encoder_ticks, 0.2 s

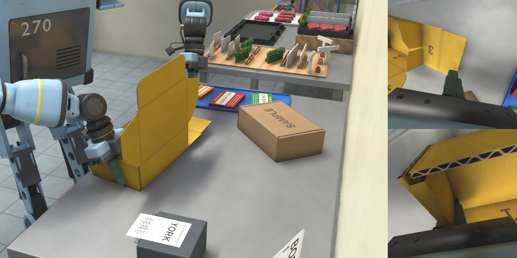R joints 80 27 -100 96 -136 58 -108, 487 -71 22, 37 17 -92, -22 97 9, 9. L joints 100 81 -112 126 -105 47 -120, 365 322 125, 24 -30 -92, -18 92 -34, 0. Torso joints 488. Base. Camera 1294 -691 659, -60 67 -44, 73 68 2
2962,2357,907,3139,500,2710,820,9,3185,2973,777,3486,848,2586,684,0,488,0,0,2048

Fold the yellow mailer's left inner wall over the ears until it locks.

2940,2401,926,3140,531,2610,793,7,3184,2991,779,3471,892,2575,632,0,488,0,0,2048
